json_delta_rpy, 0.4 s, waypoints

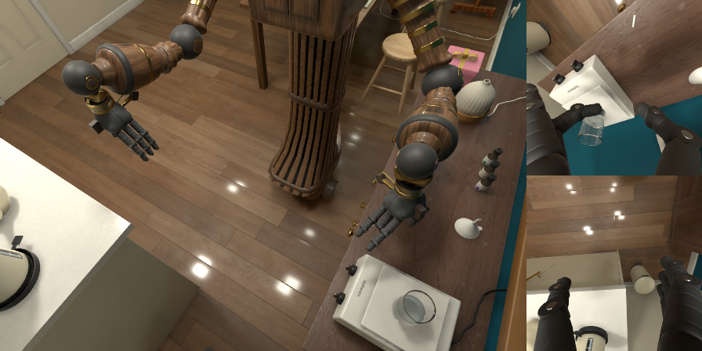R 699 -237 1115, 0 0 -100, 0 100 0, 126, tips 0 -75 145, 23 74 147, 0 74 147, -23 74 147. L 538 526 1012, 19 20 -96, -79 61 -3, 47, tips 0 40 139, 23 -103 129, 0 -24 131, -23 -103 129. Camera 919 423 1750, -41 -34 -85, -52 85 -9

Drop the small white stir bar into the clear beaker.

{"right": {"position": {"x": 0.4, "y": 0.2, "z": -0.5}}, "left": {"position": {"x": -60.7, "y": -37.0, "z": 1.6}, "rotation": {"roll": -10.6, "pitch": 7.6, "yaw": 0.3}, "grip": 0.22, "thumb": {"thumb_x": 0.0, "thumb_y": -14.1, "thumb_z": -10.0}, "index": {"index_x": 0.0, "index_y": 0.0, "index_z": 0.2}, "middle": {"middle_x": 0.0, "middle_y": 5.4, "middle_z": 0.1}, "ring": {"ring_x": 0.0, "ring_y": 0.4, "ring_z": 0.2}}}
